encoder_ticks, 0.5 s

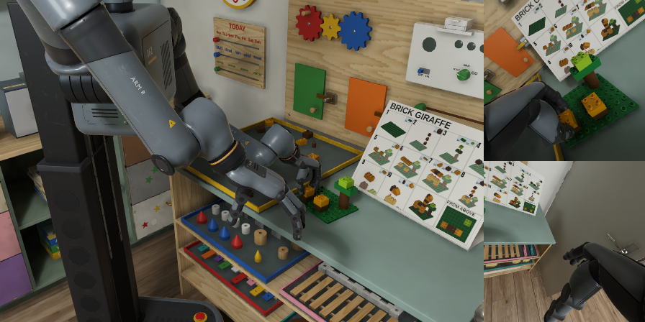R joints 1 147 -42 144 -17 -12 145, 394 -315 986, 0 0 -100, 100 0 0, 96, tips 17 -13 122, 29 106 123, 6 107 125, -18 107 121. L joints 4 28 -43 101 -16 -82 92, 493 206 745, 3 0 -100, -73 -68 -3, 25, tips 16 -24 123, 25 -65 125, 6 -66 124, -14 -43 56. Torso joints 680. Base. Camera 438 -987 1464, -11 88 -47, 99 12 -1
2059,3715,1571,3683,1856,1914,3700,96,17,-13,122,29,106,123,6,107,125,-18,107,121,2090,2365,1564,3193,1868,1112,3092,25,16,-24,123,25,-65,125,6,-66,124,-14,-43,56,680,0,0,2048

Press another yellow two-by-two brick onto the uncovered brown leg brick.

2044,3717,1590,3677,1867,1914,3700,96,17,-13,122,29,106,124,6,107,125,-18,107,121,2097,2367,1548,3158,1873,1137,3114,10,22,-65,105,23,-43,116,6,-46,115,-13,-43,56,679,0,0,2048
